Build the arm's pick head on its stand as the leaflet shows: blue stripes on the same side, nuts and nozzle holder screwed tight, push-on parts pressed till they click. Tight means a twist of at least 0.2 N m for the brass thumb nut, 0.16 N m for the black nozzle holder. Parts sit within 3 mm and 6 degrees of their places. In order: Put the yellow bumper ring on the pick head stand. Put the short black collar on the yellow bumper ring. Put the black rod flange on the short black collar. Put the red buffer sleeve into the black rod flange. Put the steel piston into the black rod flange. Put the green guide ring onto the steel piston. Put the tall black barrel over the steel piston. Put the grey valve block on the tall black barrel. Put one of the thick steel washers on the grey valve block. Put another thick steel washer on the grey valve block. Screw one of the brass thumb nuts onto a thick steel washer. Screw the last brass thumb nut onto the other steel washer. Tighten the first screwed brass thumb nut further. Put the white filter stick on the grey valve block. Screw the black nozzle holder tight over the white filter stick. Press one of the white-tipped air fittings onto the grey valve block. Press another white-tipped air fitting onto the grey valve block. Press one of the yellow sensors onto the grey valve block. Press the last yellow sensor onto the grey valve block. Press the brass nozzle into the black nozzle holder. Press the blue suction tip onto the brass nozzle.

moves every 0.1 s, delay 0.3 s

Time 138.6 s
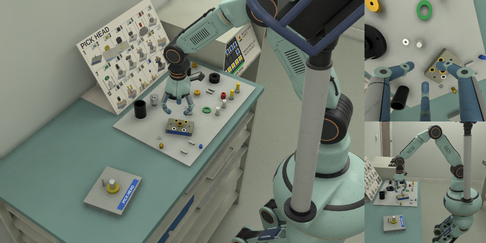C545 R502744515500600501492501400053t500466646i530517647m470517647e561623485

R527502545
R528503545500500500500
R527502544
R527501544
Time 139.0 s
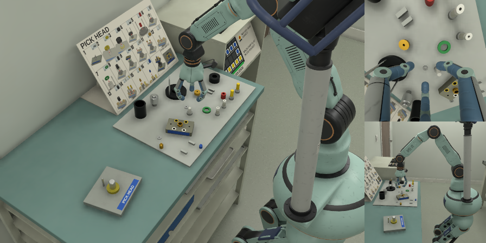C545 R514744535500600501492501400053t500466646i530517647m470517647e565624493

R528502545
R526502542
R521502534
R516502526
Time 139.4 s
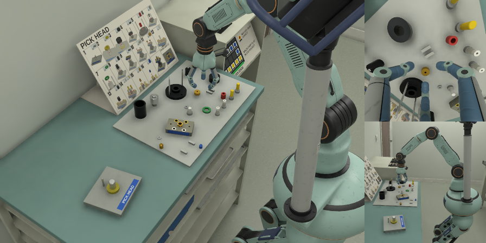C545 R524745552500600500492500400053t500466646i530517647m470517647e568627500

R511503517
R506504509
R502505503
R500504501
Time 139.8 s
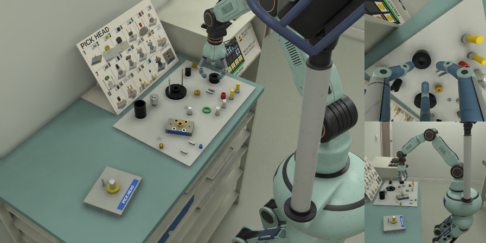C545 R534746568500600500492500400053t500466646i530517647m470517647e571631508

hold
hold
hold
hold
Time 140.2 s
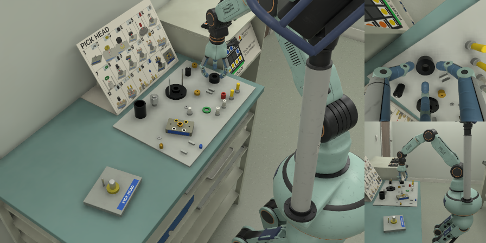C545 R535748570500600500492500400053t500466646i530517647m470517647e571632509

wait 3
R501505500
R502511500
R502512500
R501510500
R500507500
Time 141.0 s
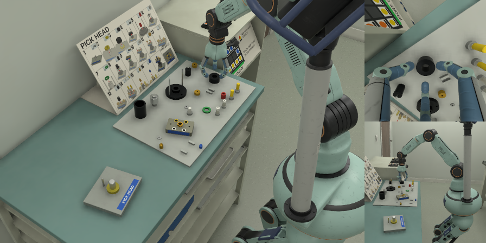C545 R535749570500600501492501400053t500466646i530517647m470517647e570633510

R500505500
hold
hold
hold
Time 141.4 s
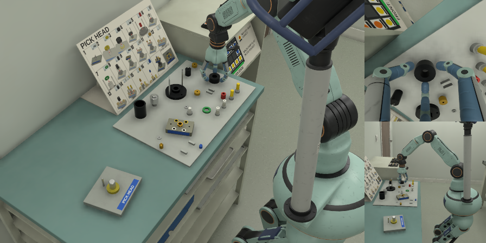C545 R536753570500600501492501400053t500466646i530517647m470517647e570635511

Rt500504501i496497500m504497500
hold
Rt500505500i496497500m504498500
Rt500506500i495498500m505498500
Rt500506500i495498500m505498500
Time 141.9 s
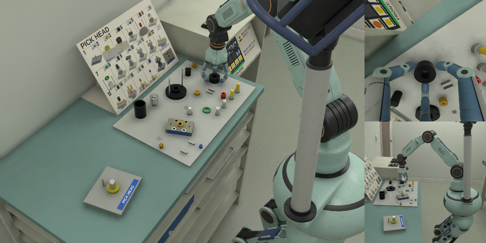C545 R536754570500600501492501400051t500467646i529517647m471517647e570635511

Rt500500499i498499500m500500499
Rt500506497i492495496m508495496
Rt500513495i485491493m516490493
Rt500516494i481489491m519489492
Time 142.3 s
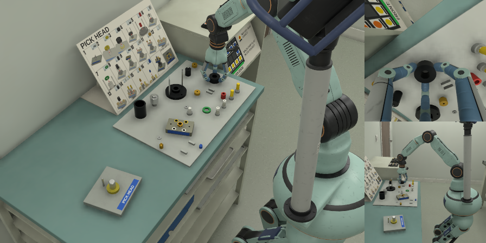C545 R536754570500600501492501400041t500472648i524514647m475515647e570635511

Rt500517493i480488490m521489490
R499496500m520489491
R499489499t500511496i486492494m514493495
R495483492t500513495i484490492m516491493
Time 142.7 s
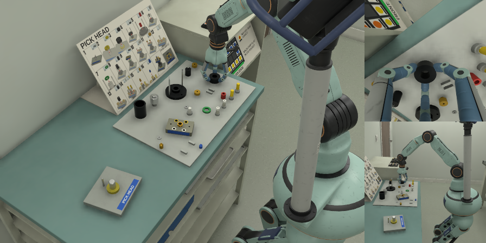C545 R536754570500600501492501400038t500473646i523513646m476513646e570635511

R489481481t500514495i481489491m518490492
R481485470t500516494i479488490m520489491
R475490460
R472495455
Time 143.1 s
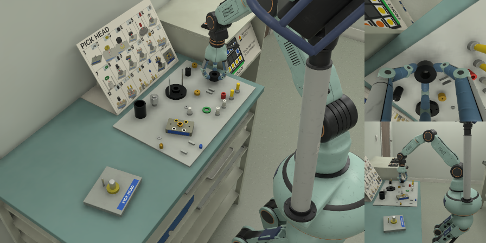C545 R534749568500600501492501400038t500473646i523513646m476514646e570631507

R472496455
R473496455
R473496455
R472496455
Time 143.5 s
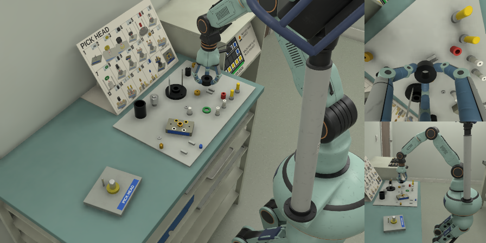C545 R524745550500600501492501400038t500473646i523514646m477514646e567625497

R472496456
R472496456
R472496456
R472495455
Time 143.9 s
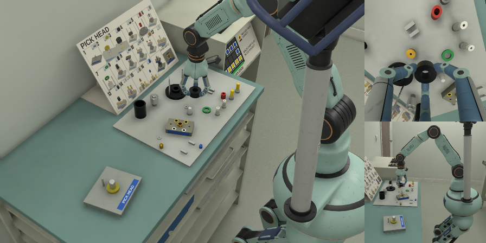C545 R512743531500600501492501400038t500473646i523514646m477514646e564623488

R473495456
R472496456
R472497456
R472496456
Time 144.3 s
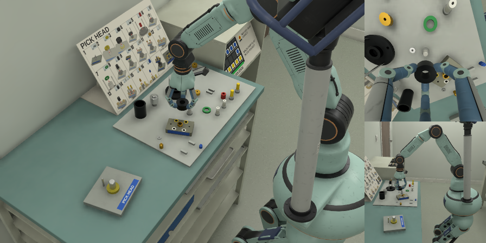C545 R501741514500600501492501400038t500473646i523514646m477514646e561622482

R472495456
R472496456
R472496455
R472496455499501501500
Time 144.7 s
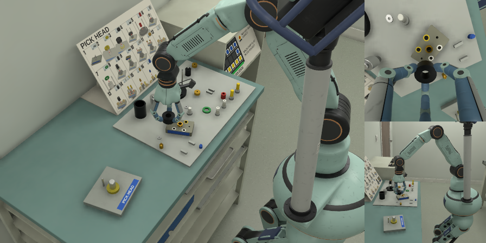C545 R487739492500600501492501400038t500473646i523514646m477514646e554623473

R472496455
R472496455
R472496456
R472496457
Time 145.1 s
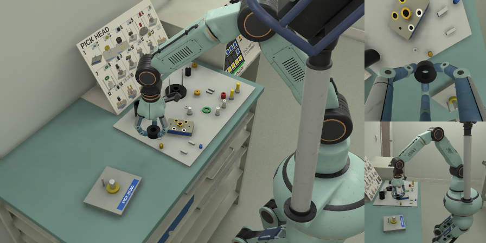C545 R477738474500600501491501400038t500473646i523514646m477514646e549626468

R472496456
R472496456
R472496455i480487489m520490491
R475499460499500500500
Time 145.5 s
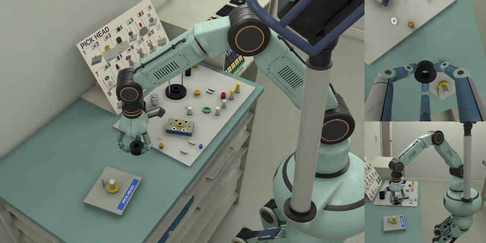C545 R463736452500600501491501400038t500473646i523514646m477514646e540633457

R479503467
R486508478
R493511489
R498510497
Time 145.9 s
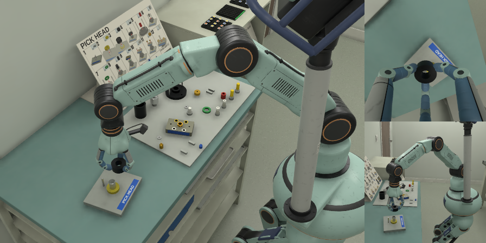C545 R452735434500600501491501400038t500473646i524513646m477514646e532643448

R500507500
hold
R500501500
hold
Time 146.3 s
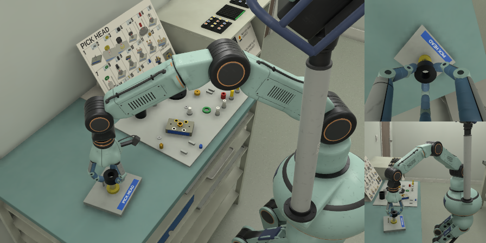C545 R449739429500600500491500400038t500473646i524513646m477514646e530646446

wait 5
R499502501
R499504501500499500500
R499504500
R500504500
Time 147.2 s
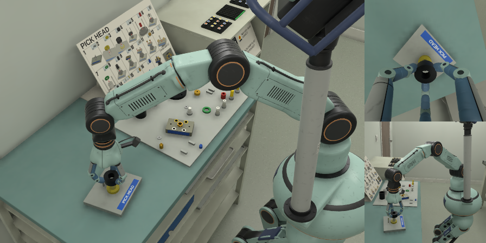C545 R449740429500600500491500400038t500473646i524513646m477514646e530647446

R500508500
R500513500
R500514500i479488489m519489491
R500513500
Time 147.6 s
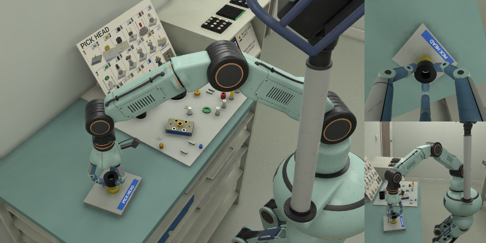C545 R449742429500600500492500400038t500473646i524513646m477514646e529648446

R500509500
R500505500
hold
hold
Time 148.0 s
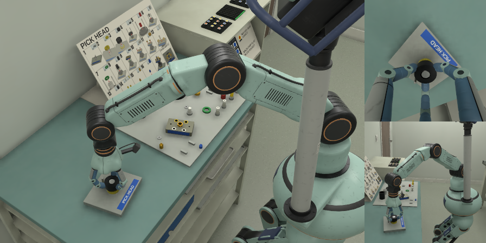C545 R449748429500600500492500400038t500473646i524513646m477514646e528650446

hold
Rt500508497i489494495m510494496
Rt500501500i499500500m501500500
Rt500498500i502501500m498501500
Rt500497500i503501500m497502500
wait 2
Rt500499500i501501500
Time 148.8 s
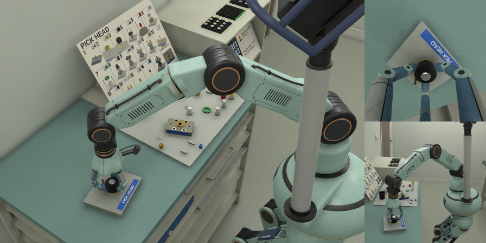C545 R449749429500600500492500400044t500470646i526515646m474515646e527650446

Rt500499500
Rt500499500m499500500
Rt500499500
hold
R500496500
R500490500
R504485508
R509485522500501500500
R514487535500502500500
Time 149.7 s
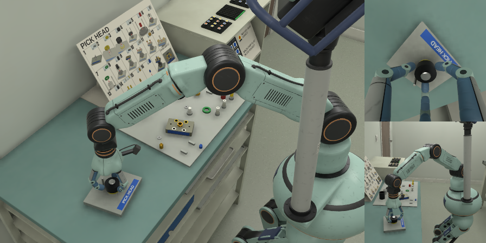C545 R449748429500600500492500400048t500468646i528516647m472516646e528650446

R518490543500502500500
R520492547500503500500
R519492547
R519492547501502499500
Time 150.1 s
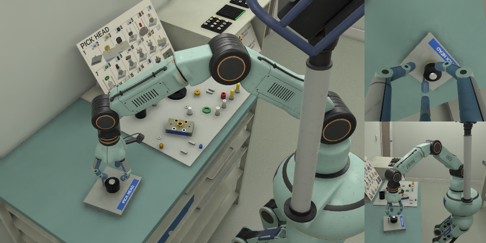C545 R453741440499600500490500401048t500468646i528516647m472516646e534641454

R519492548501503499500
R519493547
R520492548500502500500
R519492548500502500500
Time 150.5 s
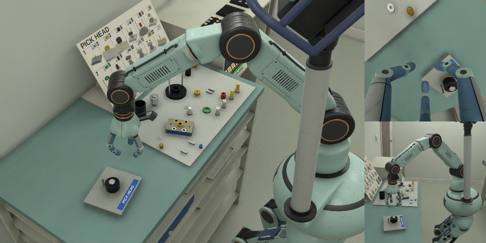C545 R462738461499600500486500401048t500468646i528516647m472516646e540633463

R519492548501503499500
R519493547501503499500
R519492547500502500500
R520492548500502500500
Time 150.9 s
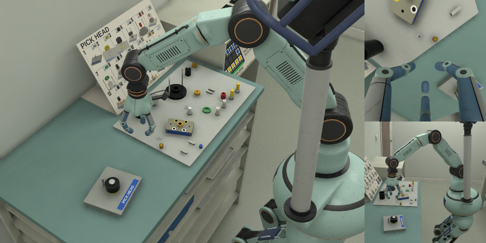C545 R470734483499600500483500401048t500468646i528516647m472516646e547629472

R519492547501502500500
R519492547501502499500
R519492547500502499500
R519492548500503500500
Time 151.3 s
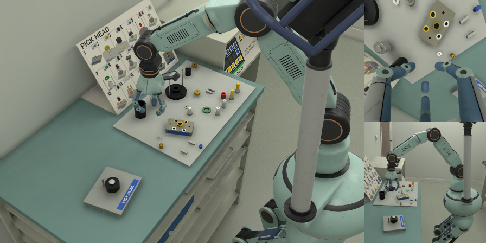C545 R478731503499600500479500402048t500468646i528516647m472516646e552627480

R519492549501503500500
R518493547501502500500
R518493546501502499500
R517494543501502499500
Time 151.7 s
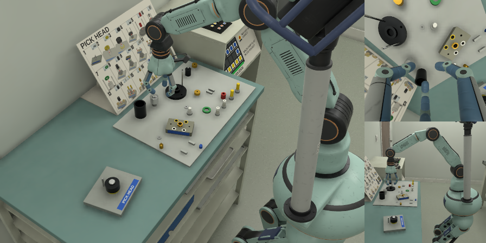C545 R486728525500600500476499403048t500468646i528516647m472516646e556627487

R515498537500502500500
R510503526
R505508513
R502509504
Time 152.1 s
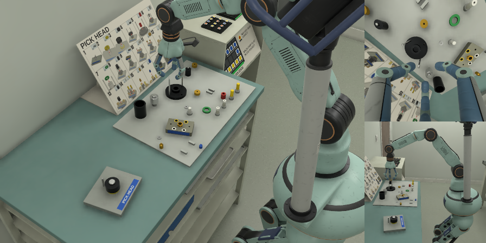C545 R493725542500600500473500404048t500468646i528516647m472516646e558629493

R501507501
R500504501
hold
hold
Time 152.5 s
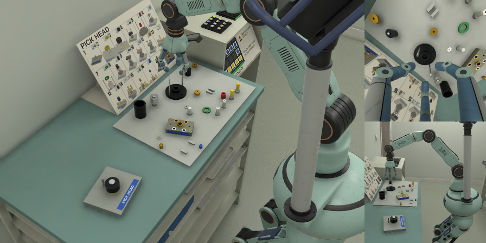C545 R496727549500600500472500404048t500468646i528516647m472516646e558631497

R500500499
hold
hold
hold
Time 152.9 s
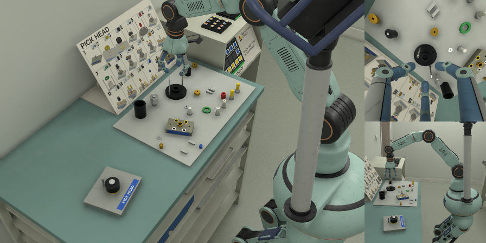C545 R496729549500600500472500404048t500468646i528516647m472516646e558632497

hold
R500506500
R500513501501501500500
R500520501
R500525500500500500500
R500528500
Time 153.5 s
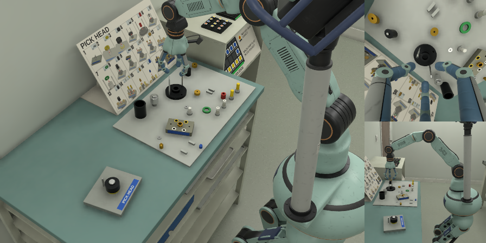C545 R496729549500600500472500404048t500468646i528516647m472516646e558632497

R500529500
R500526500
R500523500
R500517500
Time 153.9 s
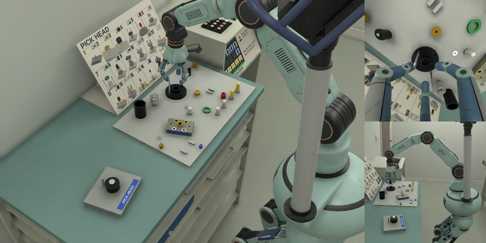C545 R496741550500600500471500404048t500468646i528516647m472516646e554637500

R500512500
R500507500
R500504500
hold
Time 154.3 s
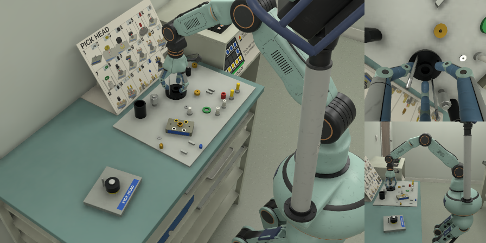C545 R496750550500600500472500404048t500468646i528516647m472516646e552640502

hold
hold
Rt500505500i496498500m504498500
hold
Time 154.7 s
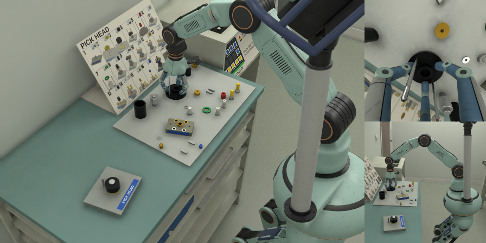C545 R496752550500600501472500404048t500468646i528516647m472516646e552641502

Rt500505500i496498500m504498500
Rt500505500i496498500m504498500
Rt500504500i496498500m504498500
Rt500505500i496498500m504498500
Rt500505500i496498500m504498500
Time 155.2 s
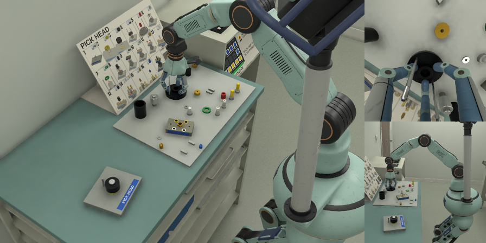C545 R496752550500600501472500404037t500475646i523513647m477514646e552641502

Rt500499500i500500499m504498500
Rm504497500
Rt500507497i492495497m506496497
Rt500518493i480488491m518490490
Rt500521490i475486486m523487485
